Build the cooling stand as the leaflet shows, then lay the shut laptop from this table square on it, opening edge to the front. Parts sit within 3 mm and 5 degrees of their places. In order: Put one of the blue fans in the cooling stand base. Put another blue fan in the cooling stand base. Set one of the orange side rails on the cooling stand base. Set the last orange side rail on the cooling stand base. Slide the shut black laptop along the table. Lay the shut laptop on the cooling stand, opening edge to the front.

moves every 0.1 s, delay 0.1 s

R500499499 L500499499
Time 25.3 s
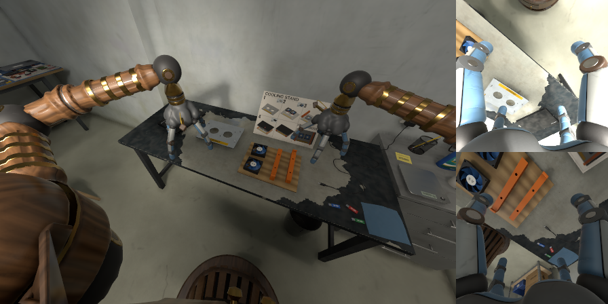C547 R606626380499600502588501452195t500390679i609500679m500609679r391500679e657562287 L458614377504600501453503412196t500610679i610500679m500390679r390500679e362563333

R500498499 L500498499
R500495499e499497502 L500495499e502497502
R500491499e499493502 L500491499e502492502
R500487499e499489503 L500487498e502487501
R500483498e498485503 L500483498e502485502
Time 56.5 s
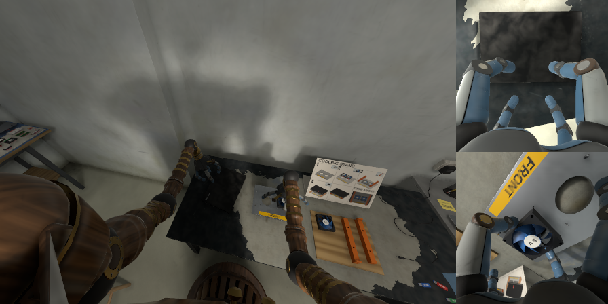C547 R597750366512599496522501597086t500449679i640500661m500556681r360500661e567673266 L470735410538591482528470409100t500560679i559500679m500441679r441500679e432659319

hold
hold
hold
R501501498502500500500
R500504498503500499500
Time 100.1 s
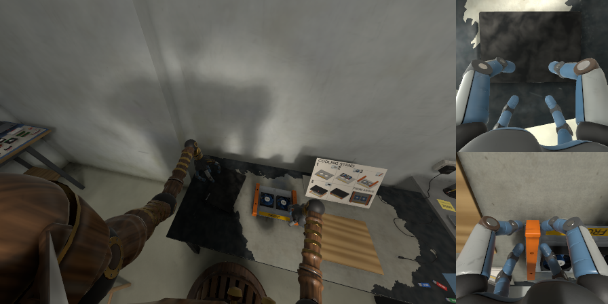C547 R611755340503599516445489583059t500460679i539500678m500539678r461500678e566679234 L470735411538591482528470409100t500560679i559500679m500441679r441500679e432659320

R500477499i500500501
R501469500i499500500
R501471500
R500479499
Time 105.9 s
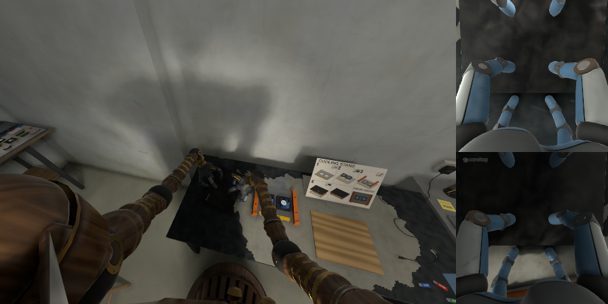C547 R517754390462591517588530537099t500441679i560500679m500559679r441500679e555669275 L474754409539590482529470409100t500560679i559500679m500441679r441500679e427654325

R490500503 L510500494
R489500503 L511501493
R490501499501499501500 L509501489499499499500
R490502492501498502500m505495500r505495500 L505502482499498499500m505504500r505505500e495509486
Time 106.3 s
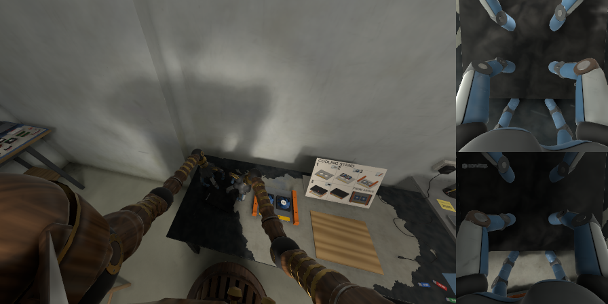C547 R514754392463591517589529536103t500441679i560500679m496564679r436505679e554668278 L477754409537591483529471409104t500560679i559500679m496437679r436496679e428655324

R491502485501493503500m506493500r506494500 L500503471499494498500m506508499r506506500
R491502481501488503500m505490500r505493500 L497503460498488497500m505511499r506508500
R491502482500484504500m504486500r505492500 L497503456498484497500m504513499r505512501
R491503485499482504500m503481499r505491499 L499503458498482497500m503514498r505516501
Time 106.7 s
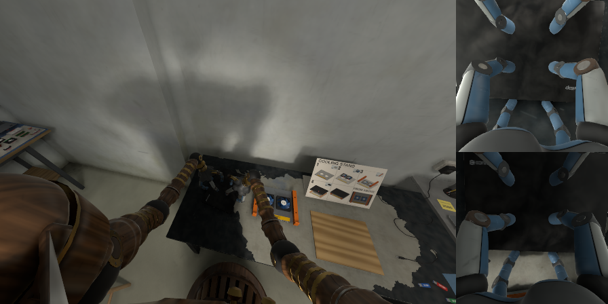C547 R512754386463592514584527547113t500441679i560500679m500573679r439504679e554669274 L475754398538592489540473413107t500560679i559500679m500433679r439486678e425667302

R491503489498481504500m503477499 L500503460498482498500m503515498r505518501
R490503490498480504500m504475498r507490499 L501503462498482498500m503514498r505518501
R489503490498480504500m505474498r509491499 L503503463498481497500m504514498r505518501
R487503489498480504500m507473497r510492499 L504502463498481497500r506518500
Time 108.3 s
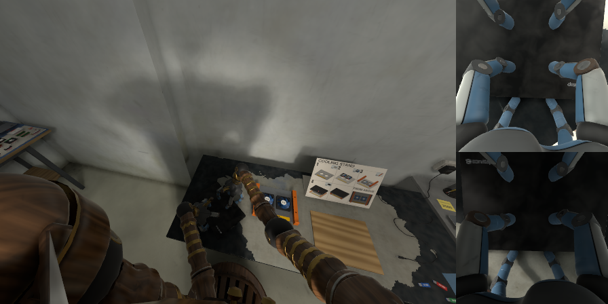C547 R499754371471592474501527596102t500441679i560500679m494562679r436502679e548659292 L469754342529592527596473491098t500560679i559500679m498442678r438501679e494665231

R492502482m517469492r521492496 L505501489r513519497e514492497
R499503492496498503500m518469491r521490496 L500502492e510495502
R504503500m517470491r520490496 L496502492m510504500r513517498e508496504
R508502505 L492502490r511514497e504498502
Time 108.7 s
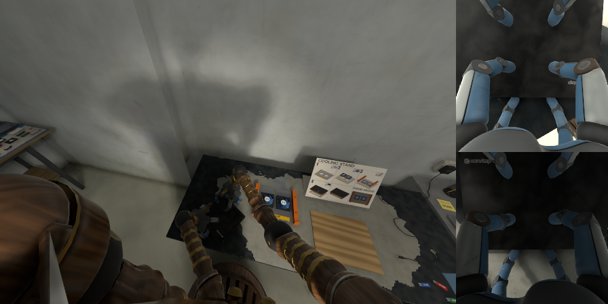C547 R499754368472592473498527596098t500441679i560500679m501558679r443500678e549659292 L467754337528592529596472494098t500560679i559500679m501442678r440505679e498662230

R514499512m510479493r510496498 L487499484r509509498e503498499
R520495518m507488495r500500501 L480495478m501498501r506504498e506496501
R519482514m497505501r487505503 L482484485m494496501r498492501e505497503
R512470500500501500500m491521506r484507503 L490472499499501500500m492496501r492485502e501501504
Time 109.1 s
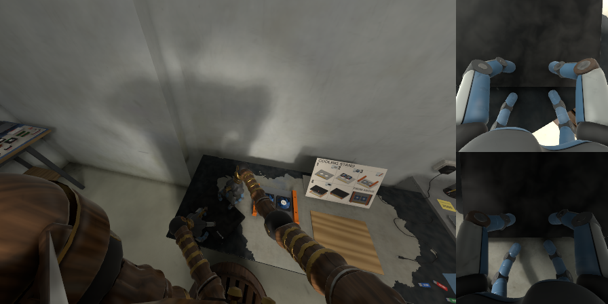C547 R505755374470591470497530595074t500441679i560500679m515534672r457493676e550653300 L462754330529591530595471495095t500560679i559500679m509445678r450517677e501660229

R505469488501505499500m490523507 L494469510499505501500m493497500r491487502
R501482478501513496500m490517504 L496481521498513503500r494492501
R500494470501520494500 L496493530498520505500r497496500
R499499468501525494500 L496499533498525506500
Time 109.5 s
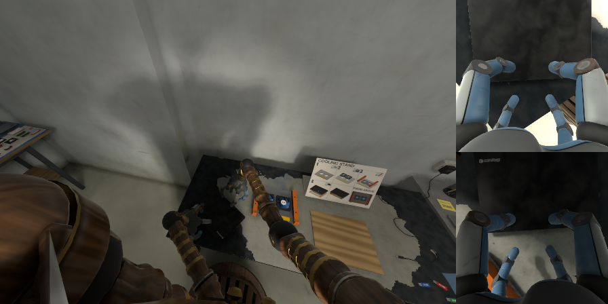C547 R507744371470592475507528596096t500441679i560500679m504556678r442500678e553662288 L458744334530592526595473486099t500560679i560500679m500441679r442502679e496663232

R500500469502529495500 L497499532498529505500
R500500469502531496500 L497499532497531504500
R500500469502531497500 L497499531497532503500
R500500470502530499500 L497499530498531501500
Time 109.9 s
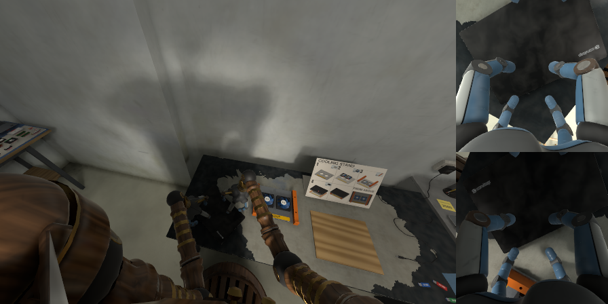C547 R508744358470595490547524585099t500441679i560500679m501559679r441500678e556674264 L457744348530595510583479449100t500560679i560500679m500441679r440500679e473675243

R500500471502530500500 L497498530498529499500
R500500472502529501500 L497498529498528498500
R501500473502528502500 L497499527498528497500
R501500473503527503500 L497499526498527496500e447493548
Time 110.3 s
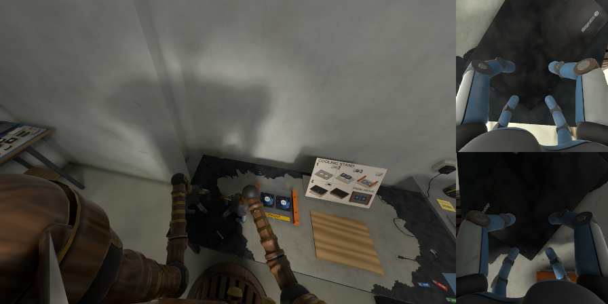C547 R508744346470595509583521552099t500441679i560500679m501559679r441500678e559679237 L456744362529595490548477416100t500560679i560500679m500441679r440500679e444679268

R500500473503526504500 L498499527498527494500e447488550
R500500473503526505500m499500500r499500500 L496500526498526494500e453484552
R500500472502524506500 L499499529499523493500e463480554
R501500471502520506500 L498499530499519493500
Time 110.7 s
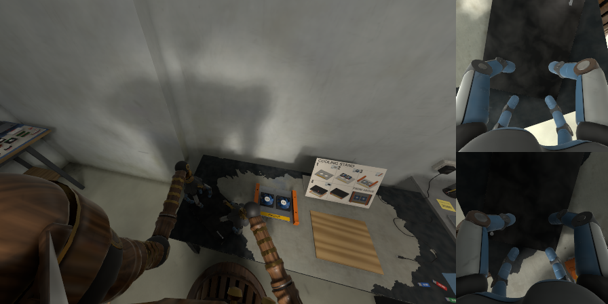C547 R508744335471593524595526517099t500441679i560500679m500559679r441500678e563679217 L455744373528593475509471405100t500560679i560500679m500441679r440500679e424672290

R501500475502513504500 L499498525500512495500
R501500482 L500498518501505497500
R500500490501501500500 L500499508
L501499502
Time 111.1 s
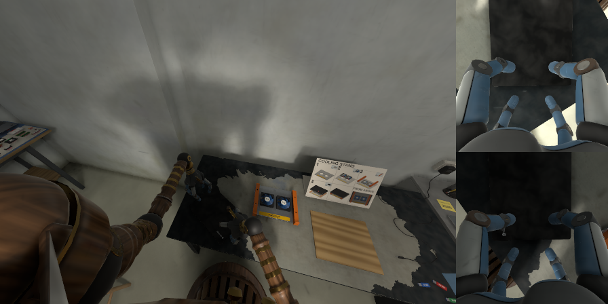C547 R508744327471591531595530502099t500441679i560500679m500559679r441500678e565677207 L454744383529591469493470405100t500560679i560500679m500441679r440500679e419667302

R500499499500500500500
R501499500
L500499499500500500500
hold
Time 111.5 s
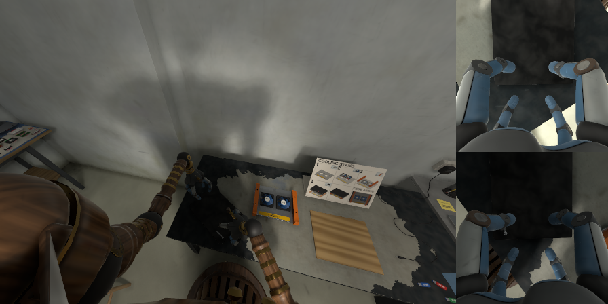C547 R508744326471591531595530502099t500441679i560500679m500559679r441500678e565677206 L454744383529591470493470405100t500560679i560500679m500441679r440500679e419667302

R501500499
hold
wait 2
R501506499 L501505498
R501512500500499500500 L502512496
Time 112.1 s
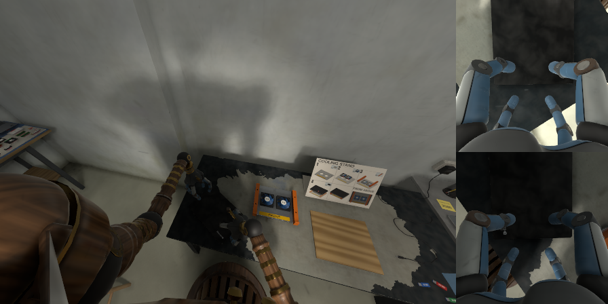C547 R508745326471591531595530502099t500441679i560500679m500559679r441500678e565677206 L454745383529591469493470405100t500560679i560500679m500441679r440500679e419666303

R501519501 L502519494500499500500
R500523502500498500500 L503522493500498500500
R497518504 L505518491
R494509506 L508509490
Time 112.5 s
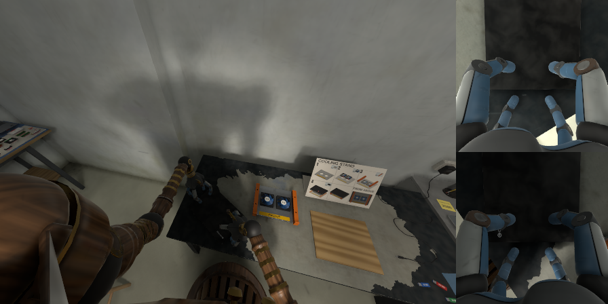C547 R508753327471591530595530504099t500441679i560500679m500559679r441500678e564677208 L455753381530590469494470405100t500560679i560500679m500441679r440500679e421667302

R493503507 L509503490501500501500
R493501506 L509500491m500499500
R493500506m500501501 L508500491
R492500508r500499501 L509501490
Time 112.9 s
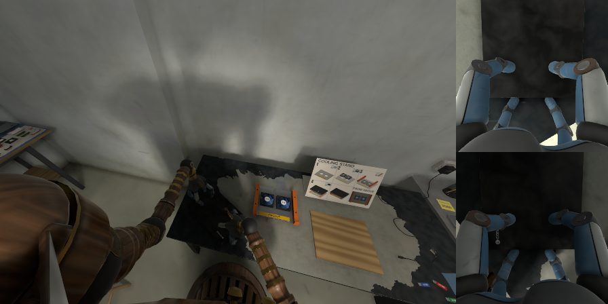C547 R505754330471591529596529503101t500441679i560500679m498561678r439502678e563678214 L458754378529591471495471404102t500560679i560500679m498438679r439497679e423670298

R491501509m503499501 L510501489r502503501
R490502508r504495501 L510502489m505504500r504505501
R492503507m506495501r507494501 L509503491m506507500r506506500
R493502506m507493501r509493501 L508503492m507509500r508507500
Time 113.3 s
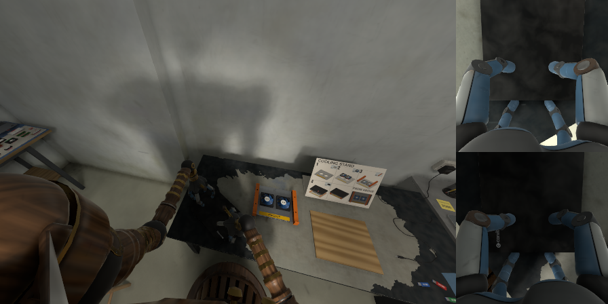C547 R503754332473592527596527503106t500441679i560500679m493566679r434507679e562679217 L459754377528592472495472404107t500560679i560500679m494434679r435493679e424671296

R494498506m508491501r510493501 L508498492m507510500r509508500
R495492506504499504500m508489500r512488500 L508492492m508512500r510508500
R497484508504498504500m510488500r514487500 L507484493497499497500m509514499r513514499
R500474511504496504500m512485499r516485499 L505476493498496498500m513516498r515515498e498501496
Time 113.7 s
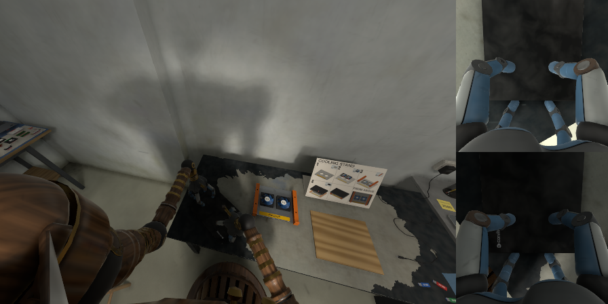C547 R503752331472592527596528504107t500441679i560500679m491568680r432508680e563679216 L459752376528592472496472404108t500560679i560500679m492432680r432491680e425671294

R506462517503492503500m513484498r518484498 L504466492498492498500m515518498r517516498
R512456521502488502500m514483498r519483497 L507461491498489498500m516519497r518517497
R523460522502490502500m515482497r521486496 L521465494498491498500m513519497r520518496
R534470520502493503500m516482497r522485496 L537475497498494498500m514519496r521515496
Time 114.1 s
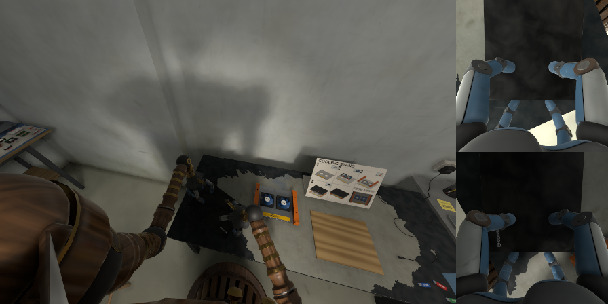C547 R509739337468592524595528516105t500441679i560500679m492565680r433506680e563679219 L459738376532592477509472404106t500560679i560500679m494435680r433494680e425673289

R543482519502494503500m517482496r522485495 L549487498498495498500m515519496r522516496
R547491518502494502500m517481496r523484495 L554495497498495497500m516520496r522517495
R548495518502493502500m518480495r522483494 L555499495498494497500m516520495r523517494
R547496518502492503500m518480495r522482494 L555499494498494497500m517521495r523518494e509499506
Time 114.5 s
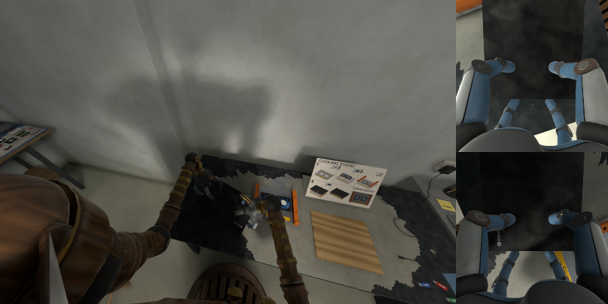C547 R534734344466592520592529526104t500441679i560500679m497564680r437505679e562679225 L478733378533592480519472406103t500560679i560500679m496437679r436497679e430673291

R547496519502492502500m518479494r522482494 L555499493498494497500m517521495r523518494e509499506
R547496519502492502500m518479494r522481494 L556500493499493496500m518521495r523518494e511499505
R546496519502492502500m517479494r522481494 L557500492499493496500m517521494r523518494
R545496519502492502500m517479494r521481494 L558500492499493496500
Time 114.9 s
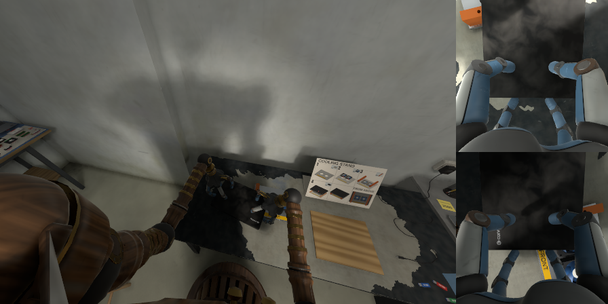C547 R555735349464592517589529534102t500441679i560500679m500562679r439502679e563679233 L495734379535592483528472408102t500560679i560500679m499439679r438498679e432673293

R544496520502491503500m516479494 L559499492499493496500m516520494r523518494
R543496520502491503500r521481494 L559499491499493496500m516520494r523518493
R542496520502492502500m516478495 L559499491499493496500r524518493
R541497520502492502500 L560499492499493495500
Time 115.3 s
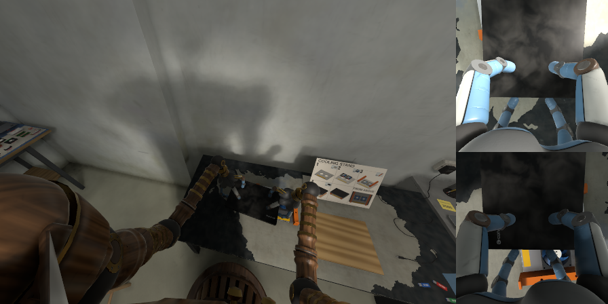C547 R578735355462591513585529544101t500441679i560500679m500561679r440501679e566678247 L515735379536592487539473412101t500560679i560500679m500440679r438499679e437672296

R541497519502492502500 L560498492499494495500r524519493
R539497517502493503500m517478494r521481494e515487542 L560498493500495495500e514492520
R534498513501495503500 L556499494500497495500r525519493
R526500509m517477494r522480494 L550500494m516520494
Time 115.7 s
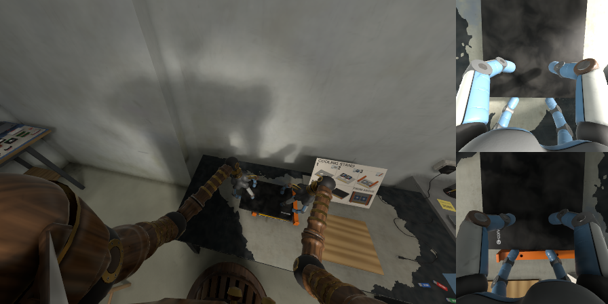C547 R602736362460591509580529552101t500441679i560500679m500561679r440501679e574672267 L537736379537592491547473416101t500560679i560500679m500440679r439499679e444668305

R520501504501498502500r522480493 L545501492499500495500r525520493
R514502501 L539501490
R506503500m517477493r522480493 L531501489m516521494r526520492
R499502500 L524500491500500495500
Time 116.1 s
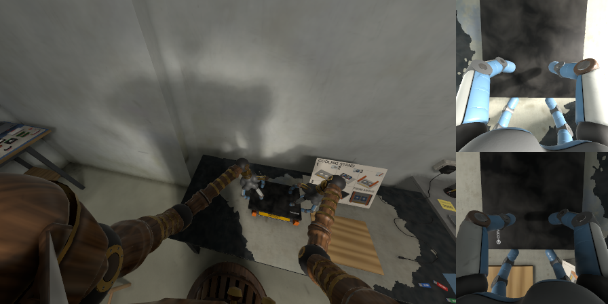C547 R614738362461592509580529553100t500441679i560500679m500561679r440501679e578669271 L548738378537592491548473416101t500560679i560500679m500440679r439499679e448666309

Rm517477493r522480493 L518498492
Lr526520492
R486498502m517477493 Lr527521492
Rr523480493
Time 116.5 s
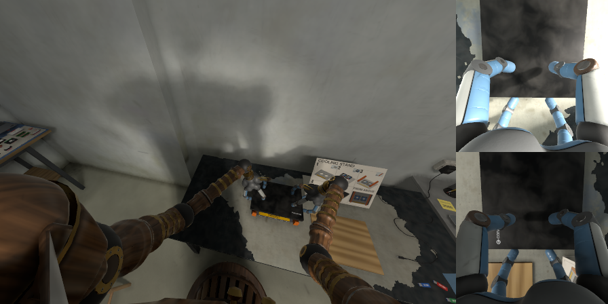C547 R616738362462592509580528553100t500441679i560500679m500560679r440500679e579669272 L550739378537592491548473416101t500560679i560500679m500440679r439499679e450665310

R486499502
R486502503501498504500m517477493r523480493 L512499492
R486505503501497504500 L511502491499499495500
R486506503m517476493 L511504491r527521491
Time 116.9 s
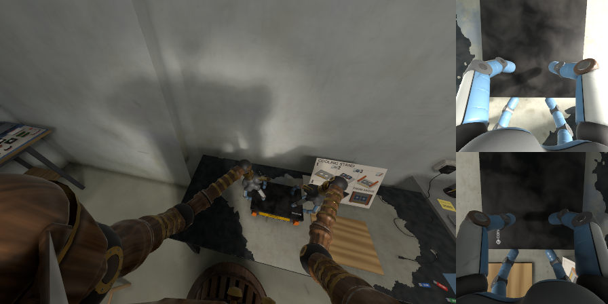C547 R616740362462592509580528554100t500441679i560500679m500560679r440500679e580669272 L550739378537592491548473416101t500560679i560500679m500440679r439499679e450665310

R485506502 L511504493m516521495r528521491
R485507502 L512504494r528522491
R486507502 L512504494
R486506502 L512504493
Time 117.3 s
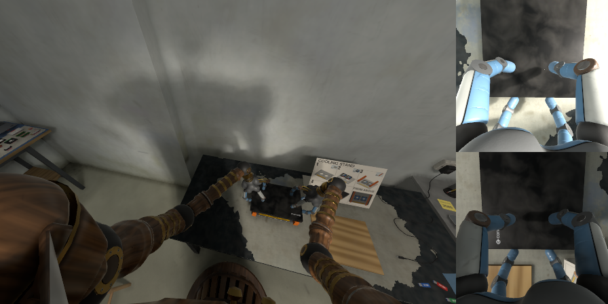C547 R616743362462592508579528554100t500441679i560500679m500560679r440500678e580669272 L550743377537592492548473417100t500560679i560500679m500440679r439499679e450666309

R485507502 L513504493
Lm515520494
Rm516478494r522483494
Rr522484495 Lm514519495r527519492
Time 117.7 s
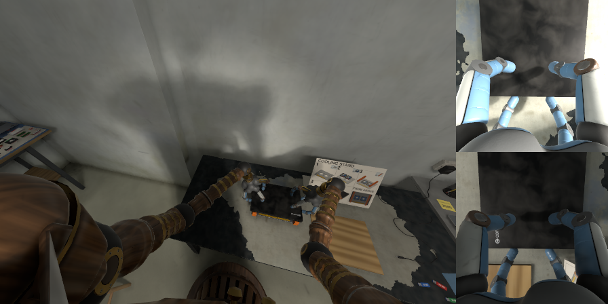C547 R617744363463592508579527554098t500441679i560500679m501558678r441497678e581668274 L550744379537593492549473417098t500560679i560500679m502442678r441502678e451665311

Rm516479495 Lm513518495
R484505502t500497500i502500500m516482496r519485496 L514502492t500502500i503500500m513515496r524518493
R489505501t500492500i508500500m516489497r513485497 L510502493t500508500i508500500m513508497r518518495
R494506499t500488500i512500500m516496498r507486498 L505503494t500512500i512500500m513502498r512517496
R499506498t500491500m515499499r503487499 L500503495t500509500m512499499r509517497
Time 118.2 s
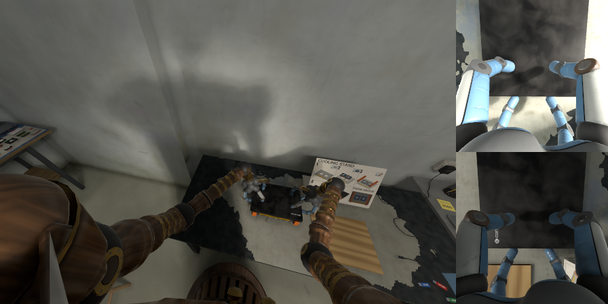C547 R618745363463593508579527554100t500437679i562500679m502557678r442496678e581668274 L550744379537593491548473417101t500563679i562500679m502443678r441503678e451665311

R504505497m513503500r499488499 L496502497m510495500r505515499
R511501496m507505500r497493500 L491501498m505494500r500514499
R518497493501500502500m502507501r493500501 L485499500m499492501r497512499
R523487488502501498500m491510501r489510502 L476495501m491490501r494505500e487504492
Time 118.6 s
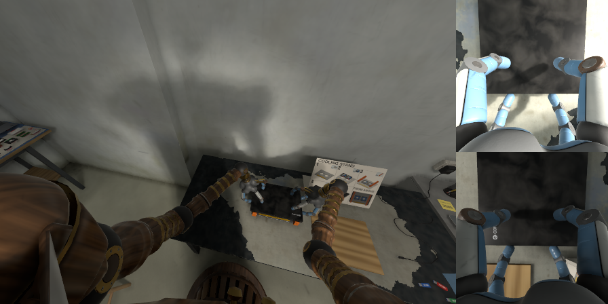C547 R622746361459591509578530555112t500428679i572500679m515560678r441484678e585666275 L546745378540591491547471417114t500571679i572500679m513438678r444517676e448668306

R521478483503501493500m487510501r489513501 L470489501501499500500m489492501r487489502e485506489
R510474482504501487500m489507501r492511501 L477480493505499503500m491495501r487485503e490510478
R499473484506502483500m493504500r496506500 L488471485510498506500r490487502e496512470
R494471485507503480500m497502500r498503500 L495465480514497508500m498499500r495490500
